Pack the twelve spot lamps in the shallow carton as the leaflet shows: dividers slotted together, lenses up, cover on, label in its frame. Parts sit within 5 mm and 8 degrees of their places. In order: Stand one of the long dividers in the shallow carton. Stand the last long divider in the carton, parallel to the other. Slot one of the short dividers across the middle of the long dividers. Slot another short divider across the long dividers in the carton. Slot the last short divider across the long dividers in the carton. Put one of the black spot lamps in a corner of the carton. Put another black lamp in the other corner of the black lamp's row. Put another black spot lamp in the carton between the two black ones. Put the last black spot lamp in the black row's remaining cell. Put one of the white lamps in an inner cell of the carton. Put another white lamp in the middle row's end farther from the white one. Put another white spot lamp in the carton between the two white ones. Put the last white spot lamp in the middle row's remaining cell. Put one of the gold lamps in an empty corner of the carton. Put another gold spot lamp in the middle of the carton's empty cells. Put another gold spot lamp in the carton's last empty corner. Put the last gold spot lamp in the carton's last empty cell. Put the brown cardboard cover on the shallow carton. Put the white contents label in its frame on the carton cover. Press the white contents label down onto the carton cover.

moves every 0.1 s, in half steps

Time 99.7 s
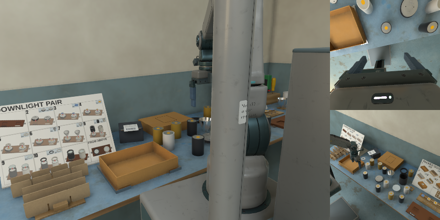C516 R540557464501600501590499543110e542457386

hold
B500500502
B501500507
B503500516
B505500526
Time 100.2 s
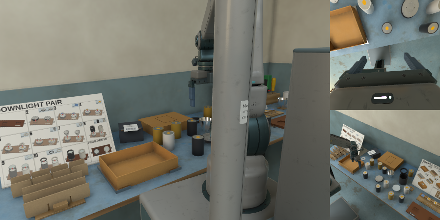C516 R538557464501600501590499544110e541457387

R498500501 B506500534
B508500541
B509500548
B511501555
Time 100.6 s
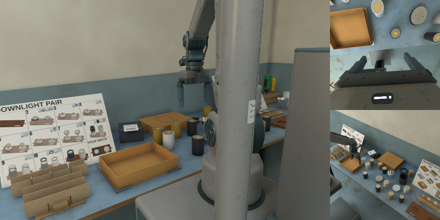C516 R526557465500600501584499554110e537457388

R498500501 B511501562
B513501568
B514501573
B515501578
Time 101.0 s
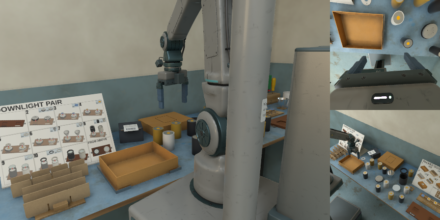C516 R504557464500600501573499568110e530457390

B515501582
R499500498 B516501585
B517501588
B517502591
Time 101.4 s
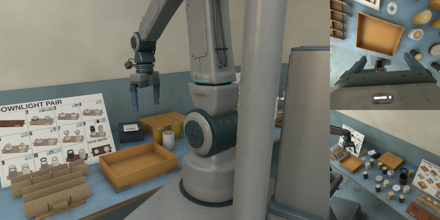C516 R479557456500600501556499583110e520457390

B517502593
B517502593
B517502591
B517502590
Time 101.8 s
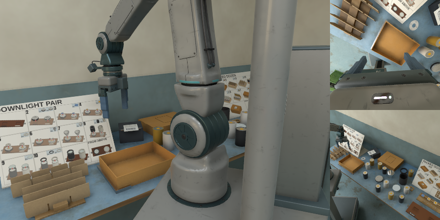C516 R453557441500600501533499595110e510457388

B517502588
B516502585
B515502581
B514502577
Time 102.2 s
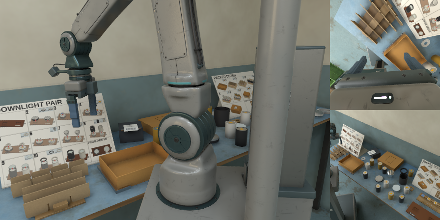C516 R434557421500600501509499600110e502457384

B514501572
B513501567
B512501561
B510501556
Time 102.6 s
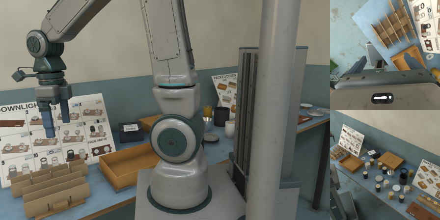C516 R421557403500600501490499600110e496457379

R501500502 B509501548
R501500502 B507501541
B506501533
B504501525
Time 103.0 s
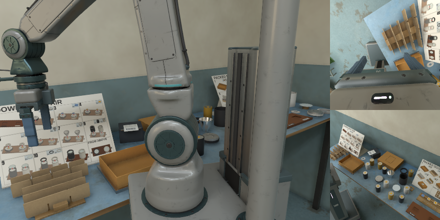C516 R416557391500600501478499598110e492457375

B503501517
R501500502 B501501509
B497501509
B487501520
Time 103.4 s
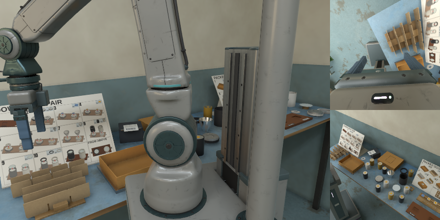C516 R415557387500600501475499597110e492457374

B475500539
R504498499 B463499560
B456497575
B452497581
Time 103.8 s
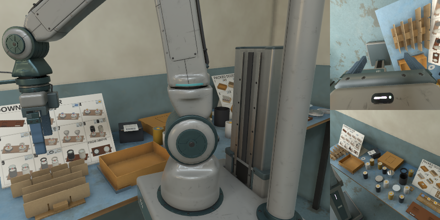C516 R427557378499600501464499593110e505457375

R500500500 B453496579
B458497571
B466497558
B477498539
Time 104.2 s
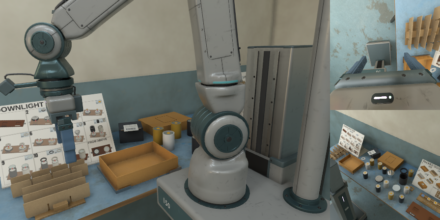C516 R444557367499600501447499585110e521457378

R498500501 B489499519
R498500501
R496502501
hold
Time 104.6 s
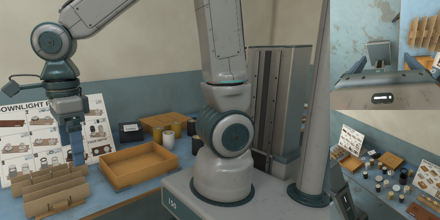C516 R447557365499600501444499583110e524457379

hold
hold
hold
hold
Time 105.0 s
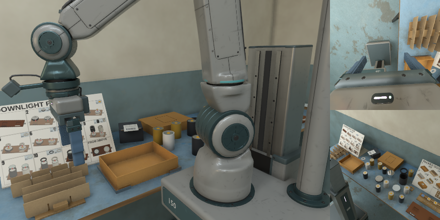C516 R447557365499600500444499583110e524457379

R484512522500500500460 B500500500
R466526543500500500460
R450540565500502500460
R444546573500502500460
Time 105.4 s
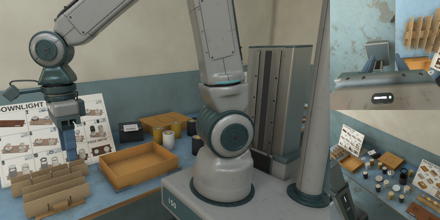C516 R441561372499600500444499583056e517458379

R441548578500500500470
R440548579
R438546579
R440546579
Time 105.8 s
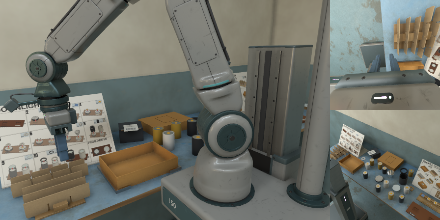C516 R430571388500600500444500583026e501462380

R440548579
R439548577500502500500
R439548577
R440546579
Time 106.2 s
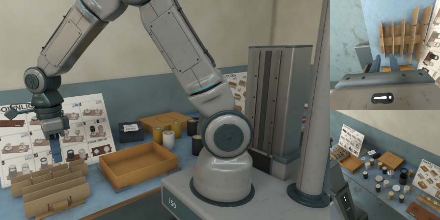C516 R417580404501600500445500583026e486470386

R441548578
R441548576
R440548574
R445548571
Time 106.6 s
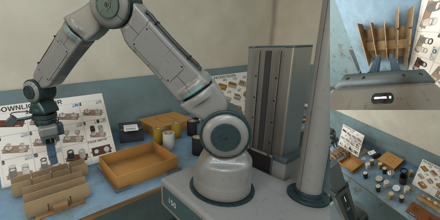C516 R406590419501600500445500583026e472480394

R462548550
R480546528501502502500
R490530509
hold
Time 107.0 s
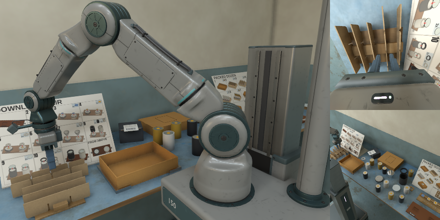C516 R400598427500600500446500584026e465488398

hold
hold
hold
R496526499498498501500
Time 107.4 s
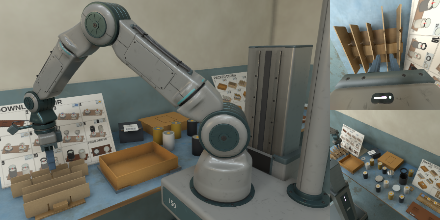C516 R400598427500600500446500584026e465488398

R489550499
R490558501
R496544501
R502524499
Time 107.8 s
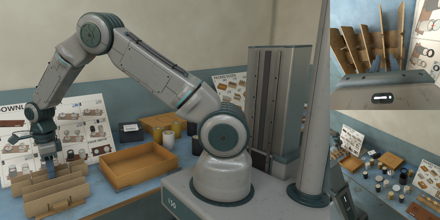C516 R398608427500600499445500583026e461494400

hold
hold
hold
R500500500500500500474
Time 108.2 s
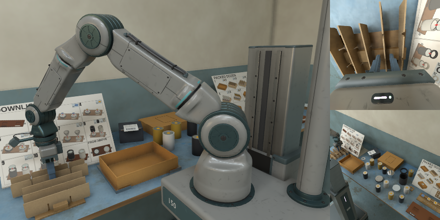C516 R399609427500600499445500583026e461494400

hold
hold
R500500500
R500494500
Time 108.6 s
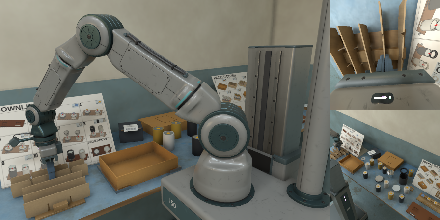C516 R398609427500600500445500583002e461494400

R500466500
R503434501
R516410505500502500500
R537410509
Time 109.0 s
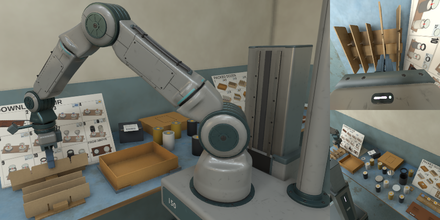C516 R400596427500600500445500584002e465489399

R567430518500506500500
R593456526499508498500
R609476532499510498500
R611484531499510498500
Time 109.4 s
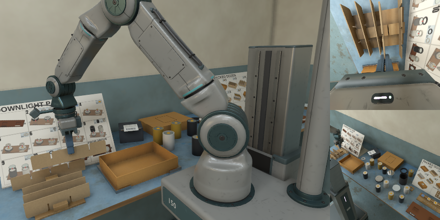C516 R419588433500600499450500587002e478477399

R613486530500510500500
R613484530500510500500
R614484532500508500500
R612484533499510498500
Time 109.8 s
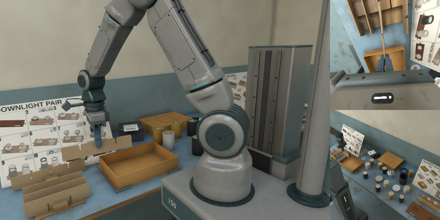C516 R442585439499600499456500590002e492468400

R611484531501510497500
R611484531501510497500
R611486531500508500500
R609486530500508500500
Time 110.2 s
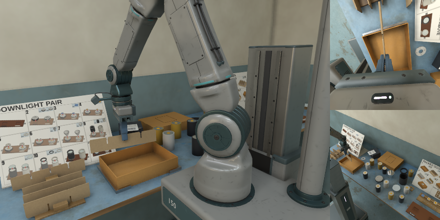C516 R464582445499600500462500592002e505462399

R590488525499508498500
R567490518499506498500
R535496512
R514498504
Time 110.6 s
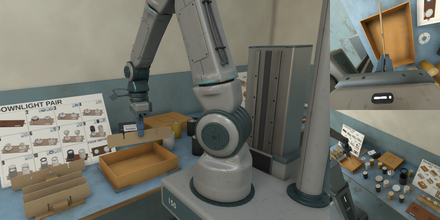C516 R476580448500600499465501594002e513460398

hold
hold
hold
R498532501
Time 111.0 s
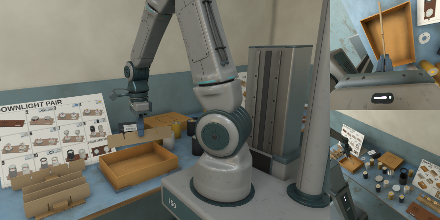C516 R476580448500600499465501594002e513460398

R496566499
R496588499
R498586501503500501500
R502578499
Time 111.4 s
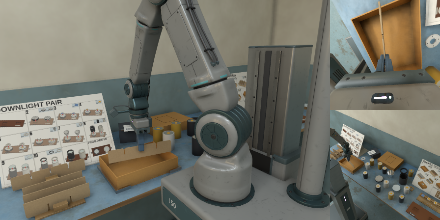C516 R475597448500600500465500593002e503465406

R500570500501498502500
R500552500500490500500
R500536500500480500500
R499522498500472500500
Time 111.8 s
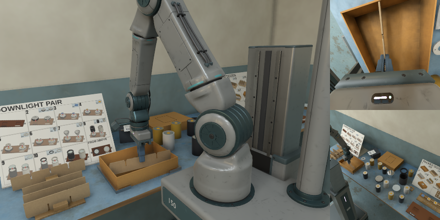C516 R475607448500600500456500590002e497470413

R500518500500470500500
R500516500500480500500
R500516500500490500500
hold
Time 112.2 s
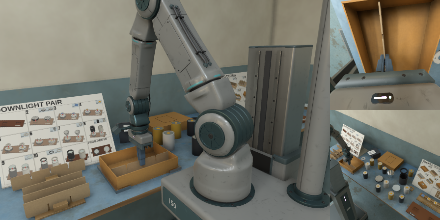C516 R475610448500600500445500584002e496472417

R500504500500498500500
hold
hold
R502502499500500500524
hold
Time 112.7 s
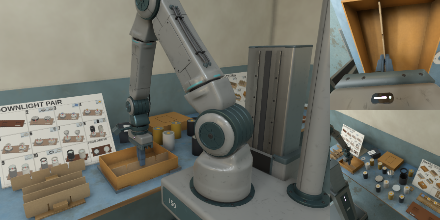C516 R475610448500600500445500584016e496472417

hold
hold
R498482501
R498454501
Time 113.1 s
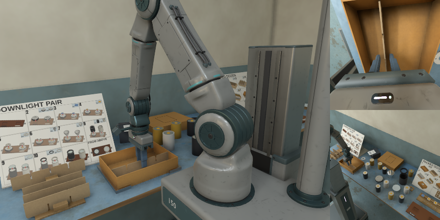C516 R475610448500600500445500584026e496472416

R489432499
R475428495
R447446492
R416470488
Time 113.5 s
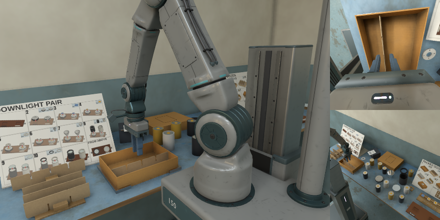C516 R470597447500600500445500584026e501466407

R396490486
R389498484
R389498484
R389498484
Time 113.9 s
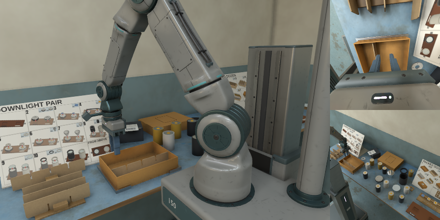C516 R449595444500600500445500584026e491470406

R390498486
R390498486
R389496484
R389496484
